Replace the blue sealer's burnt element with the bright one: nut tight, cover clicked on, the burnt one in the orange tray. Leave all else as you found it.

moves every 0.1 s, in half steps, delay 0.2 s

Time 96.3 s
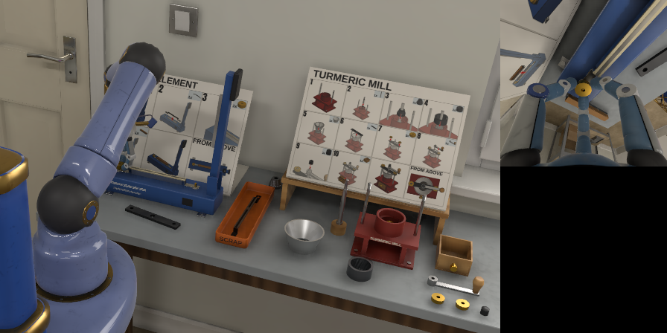C529 R430719640499600501483501401024t500480647i517509646m482510647e458622570

R502500499500506500500t500508497i492495496m509495496
R500500500500528500500t500511496i490494495m513493494
R500500500500556500500i490494495
R499498498500588500500t500509496i490495495m511493494
R500498500500612500500t500509496i489496495m511491494
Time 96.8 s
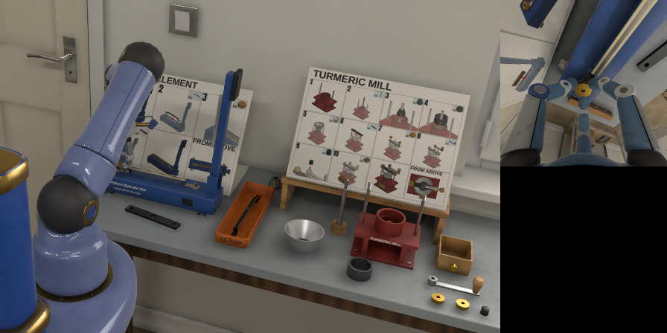C529 R430719640499600501463501407021t500481646i515507646m484511646e456621570

R500498500501622502500t500510496i487496494m512489493
R500498500501624502500t500511495i485496493m514487492
R502498499499626503500i484496492m514487491
R501498502498624501500m514486491
R503498501500624500500
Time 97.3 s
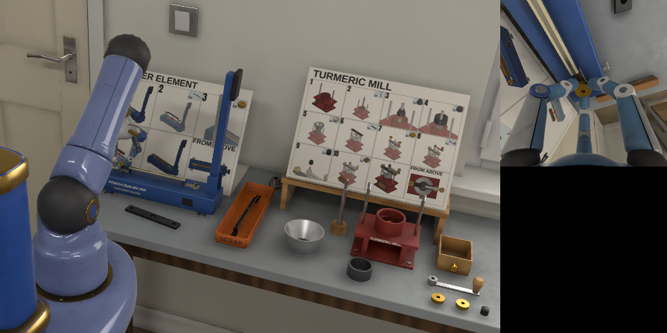C529 R430719640498600501401498487020t500482646i515507646m484511646e448618570

R503498501500624500500
R503498501500624500500
R503498501500624500500
R504498501500624500500
R504498501500624500500i484496492m514486491
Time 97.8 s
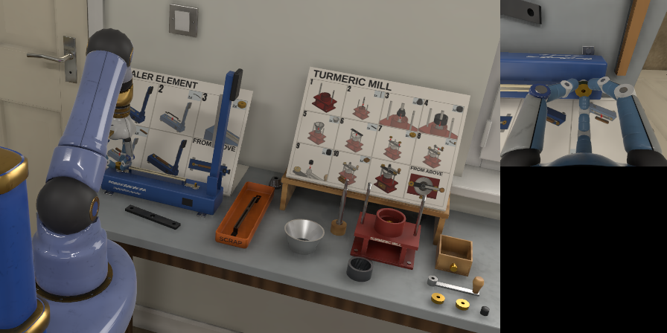C529 R430720640499600501445498584020t500482646i515508646m484511646e439616569

R504498501500624500500
R504498501501624502500
R506498498501624502500
R506498498500626500500i483497492
R504498499498624501500
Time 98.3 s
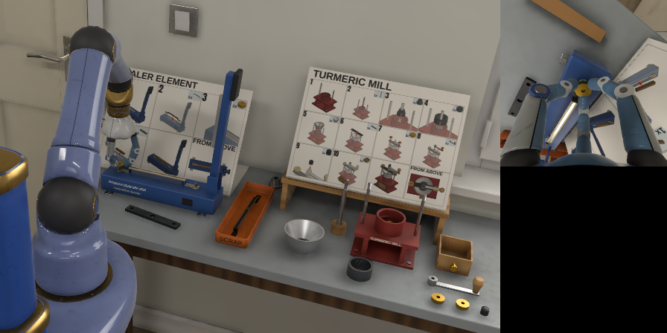C529 R430720640498600502551499586020t500482646i515507646m484509646e431615569

R503498497498624501500
R503498497500624500500
R503498497500626500500
R503498497500626500500
R503498497498622501500
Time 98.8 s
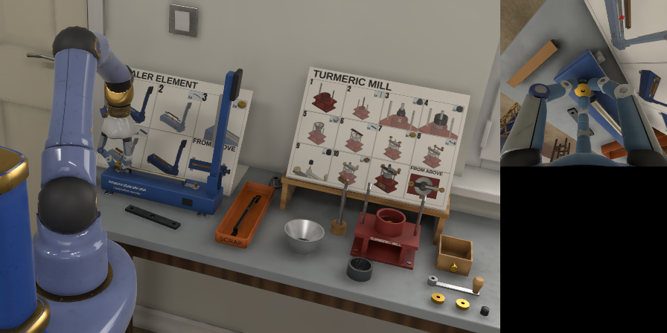C529 R430720641499600501600501491020t500481646i515508646m483509646e422617570

R501498496498606501500
R501498496500584500500t500512494i485498493m515489491
R499496498500548500500
R499496498500518500500
hold
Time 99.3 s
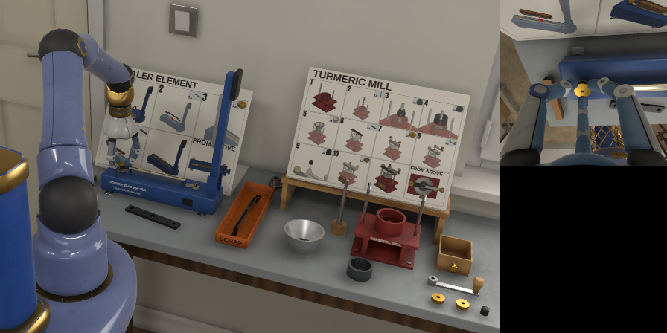C529 R430720640499600501561502420020t500481646i514508646m483508646e416619570

Rt500508497i490500496m511492494
Rt500506497i492499497m509493495
R499496498500498500500t500502499i497500499m503498499
R499494498500492500500t500500499i501500500m499500500
R499490498500470500500t500499500m499500500
R499488498500444500500t500499500i501501500m499501500
R499488498500412500500t500498500i501501500m498501500
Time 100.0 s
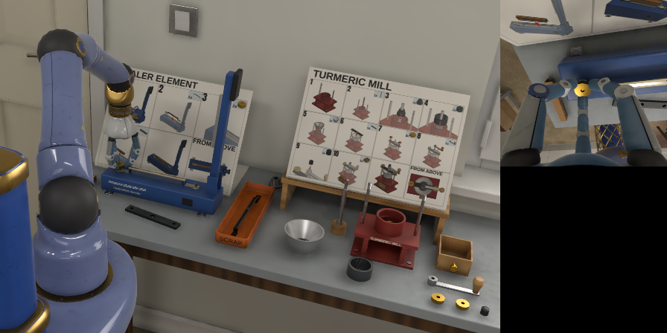C529 R430719640499600501563502422024t500480646i515510646m481509647e416618569

R502490499499388498500t500499500i502501500m499501500
R500494500499378498500t500499500i503501500m499501500
R500496500500376500500t500499500i503501500m500501500
R500500500500378500500i503501500m500501500
R500500500500378500500m500501500
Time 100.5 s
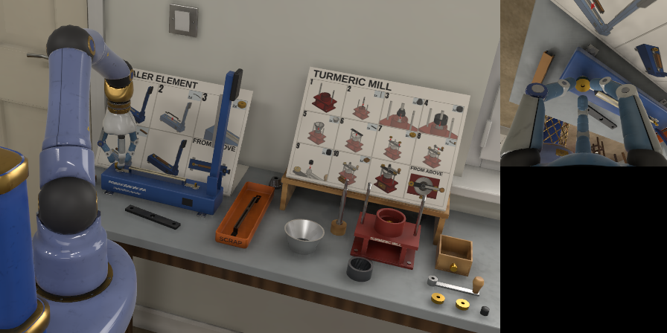C529 R430717640499600501600501501028t500478646i517511646m480510647e424615568

R499500498500374500500
R499500498500376500500
R502500499500376500500
R500500500500378500500
R500500500499376498500
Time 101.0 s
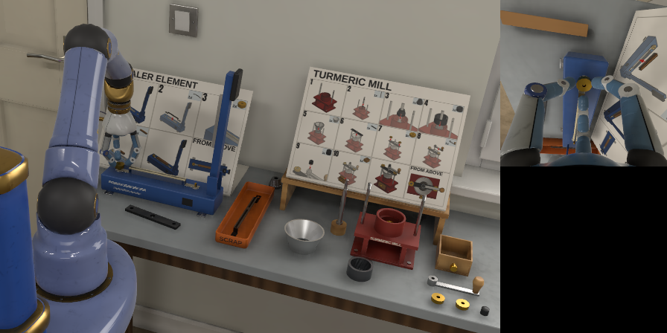C529 R430717640499600501543499590030t500477646i520511646m480511647e432614568

R500500500499376498500
R500500500500378500500
R502500499500378500500
R499500498500376500500
R498500501500376500500
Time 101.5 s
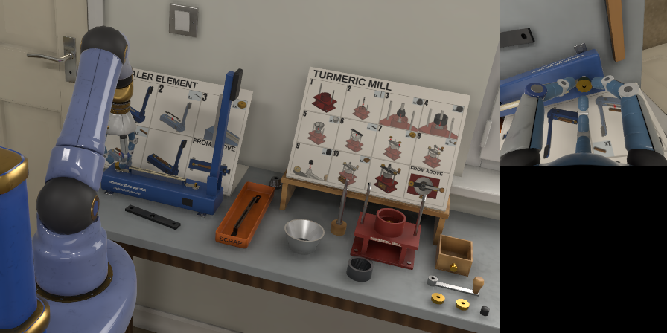C529 R430717640499600501438498578030t500477646i520511646m480511647e441615569

R500500500500376500500
R500500500500376500500
R499500498502376499500
R499500498502376499500
R499504498499376498500
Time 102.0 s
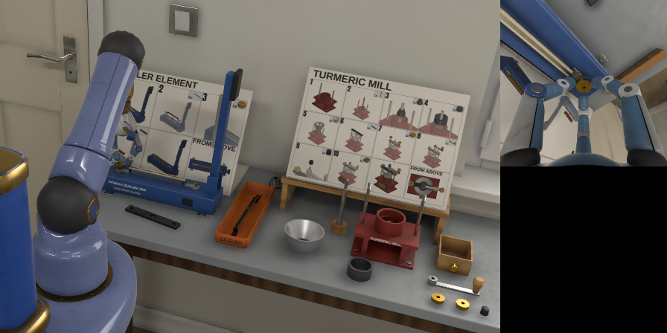C529 R430717640498600501403499478030t500477646i520511646m480511647e449617569

R500506500499380498500
R498512501500394500500
R500514500500414500500
R500510500500450500500
hold
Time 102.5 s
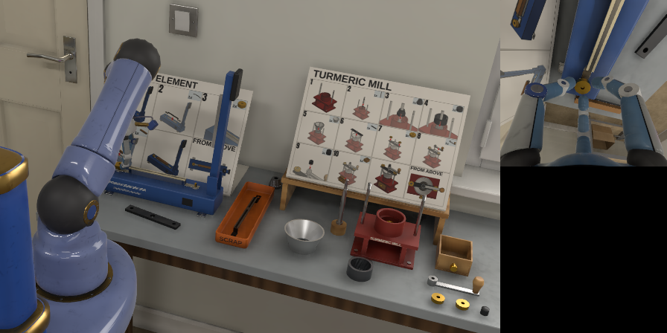C529 R430718640499600501470500405030t500477646i520511646m480511647e457622570

hold
hold
R502500499t500503500i498499500m503499499
R503500501t500505500i496498500m505498499
R503500501500502500500m505498500
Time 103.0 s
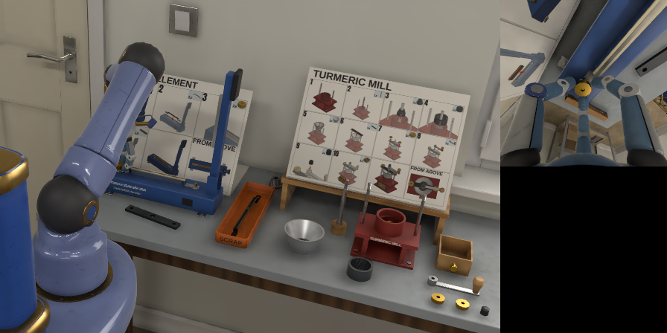C529 R430719640499600501484501401029t500478646i520511646m480511647e457622570

Rt500499500i496498500m504498500
R499500498500502500500i496498500m499500500
R499500498500506500500t500501499i501500500m501499499
R500500500500528500500t500507498i494497497m508496497
R500500500500556500500t500511496i490494494m513493494
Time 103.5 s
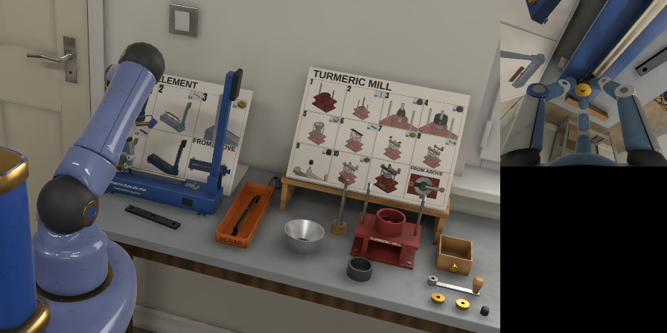C529 R430719640499600501481501402024t500478647i516509647m482510647e457622570

R500500500500588500500t500509497i490495495m511493495
R500498500500612500500t500509497i488495495m511491494
R500498500500622500500t500510496i487495494m513490493
R503498501500624500500t500511495i485494493m515489492
R503498501501624502500t500512494i484493491m516488490
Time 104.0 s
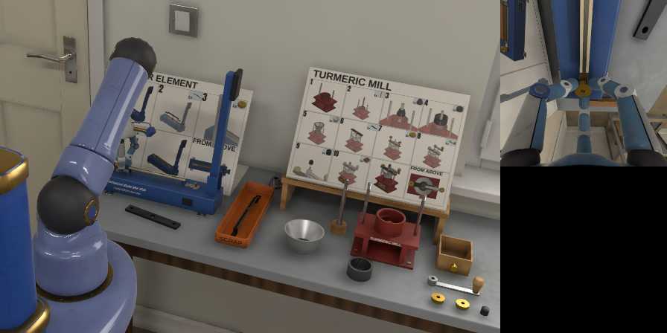C529 R430720640499600501416499445021t500482646i515508646m484510647e451619570

R503498501500626500500
R503498501500624500500
R503498501500624500500t500511495i483493491m516487490
R503498501500624500500
R503498501500624500500
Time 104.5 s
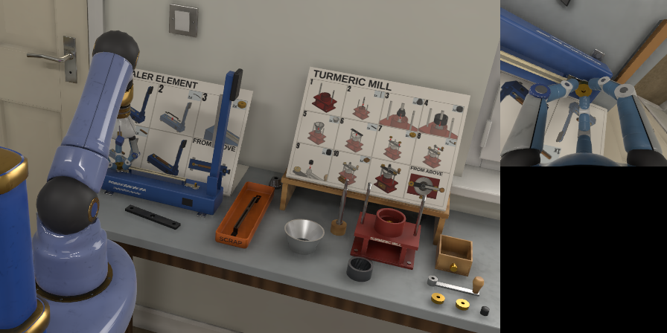C529 R430720640499600501414498551020t500483646i516508646m485511646e442616570

R504498501500626500500
R504498501500626500500i483494492
R504498501500624500500
R504498501500624500500
R504498501501624502500i481495491m515487491
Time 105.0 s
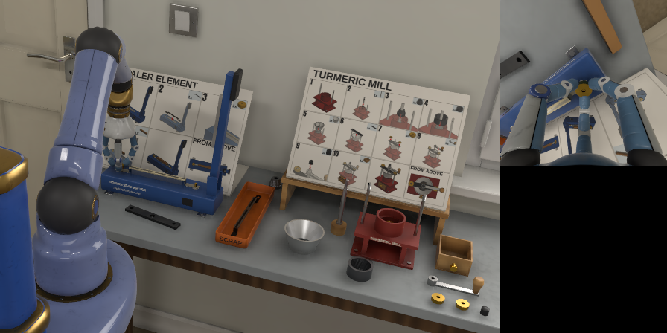C529 R430720640499600501509499600020t500482646i516508646m485511646e434616570

R504498499500624500500
R504498499500624500500
R504498499500624500500
R504498499500624500500
R504498499500624500500
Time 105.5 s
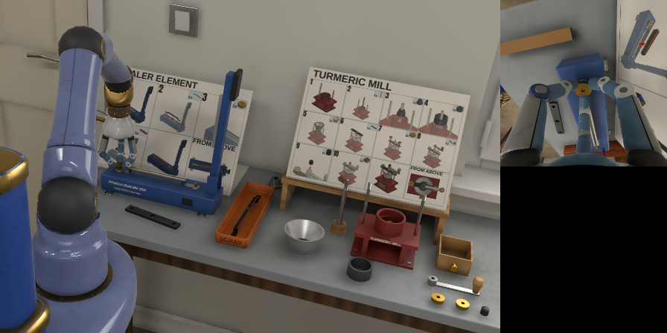C529 R430720641499600501594501535020t500482646i515508646m485510646e425616570

R503498497501626502500
R501498497501622502500
R501498497498606501500i484496491
R499498498498586501500
R499498498500550500500
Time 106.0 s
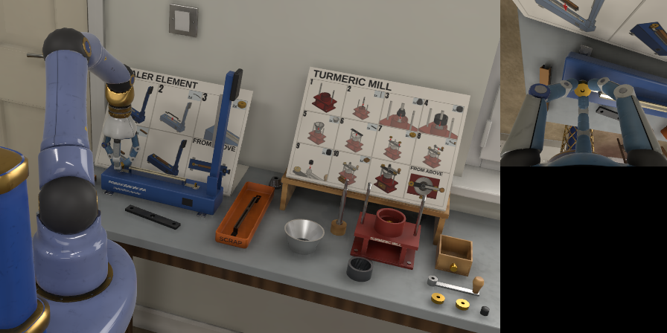C529 R430720640498600501576502435020t500481646i514508646m484509647e417618570

hold
Rt500511495i486497494m514490492
R500496500t500509496i489498495m512492493
Rt500507497i492499496m509494495
Rt500502499i497499499m503498499
R499494498500492500500t500499500i500499500m500499500
R499490498500470500500t500499500i501500500m499500500
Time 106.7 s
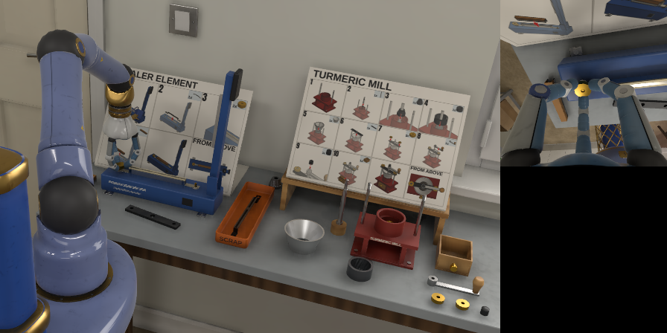C529 R430720640498600501560502420021t500481646i515509646m483510647e415619570

R499488498500444500500t500498500
R500488500501412497500t500498499i501501499m498501499
R502488499501390497500t500498500i502501500
R502492499500378500500i503502500m498502500
R502496499500376500500
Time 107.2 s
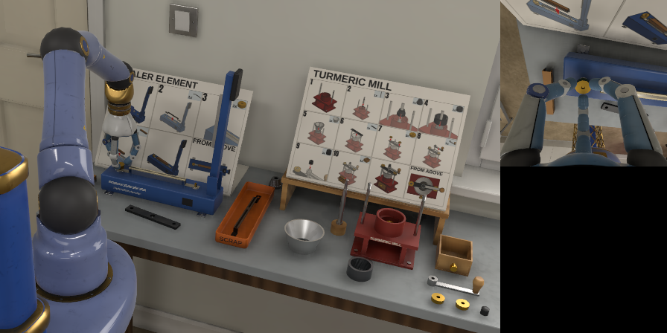C529 R430718640499600502591501457025t500478646i516510646m481510647e420616569

R500500500499376498500i502501500
R497500499499376498500
R500500500500376500500
R502500499500378500500
R500500500500376500500
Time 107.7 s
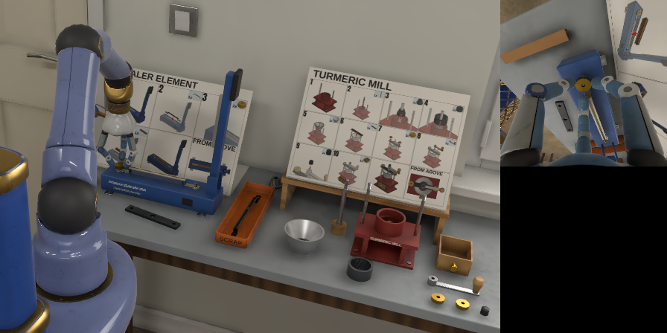C529 R430717640499600501578500563030t500477647i519511646m480512647e428614568

R500500500500374500500
R500500500500376500500
R499500498499376498500
R499500498499376498500
R500500500499376498500
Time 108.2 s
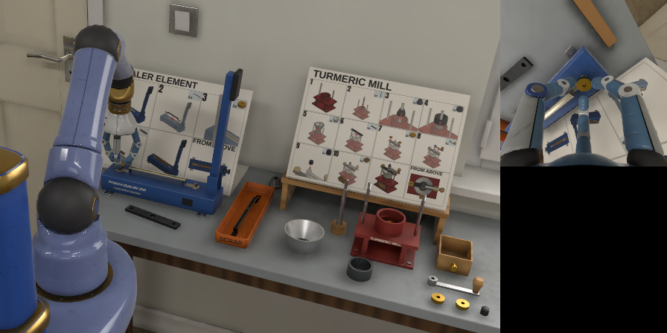C529 R430717640499600501477498597030t500477647i519511646m480512647e437614569

R500500500500378500500
R500500500500376500500
R502500499500376500500
R500500500500376500500
R499500498500376500500
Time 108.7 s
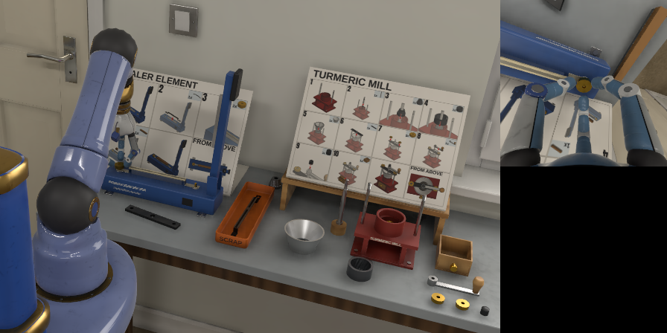C529 R430717640499600501403498522030t500477647i519511646m480512647e446616569

R499500498499376498500
R500504500502376499500
R500506500502378499500
R499512498500394500500
R500514500500416500500
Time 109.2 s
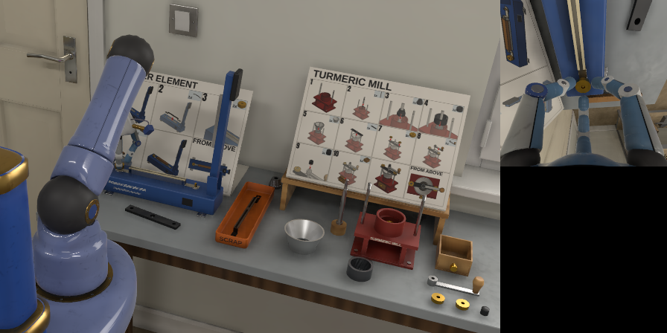C529 R430717640499600501438500422030t500477647i519511646m480512647e454620570

R500510500500452500500
hold
R497500499500498500500
R500500500
Rt500503500i499499501m503498500
